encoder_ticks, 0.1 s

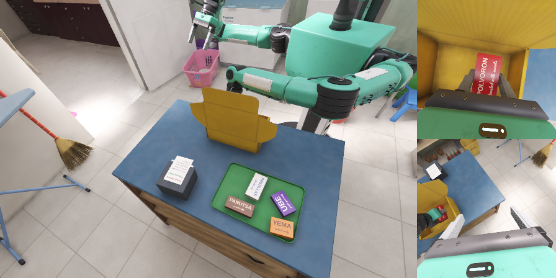R joints 71 76 -22 123 -94 107 39, 471 -431 1112, 61 0 -79, -1 -100 0, 110. L joints 104 -3 -100 89 -99 90 115, 561 -128 875, 39 16 -91, 39 -92 1, 54. Torso joints 476. Base. Camera 969 343 1508, -33 -55 -77, -77 62 -12
2859,2911,1796,3447,981,3262,2495,110,3227,2010,912,3062,920,3068,3358,54,476,0,0,2048

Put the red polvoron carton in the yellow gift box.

2859,2910,1796,3446,981,3262,2494,110,3220,2010,906,3060,913,3062,3358,51,476,0,0,2048
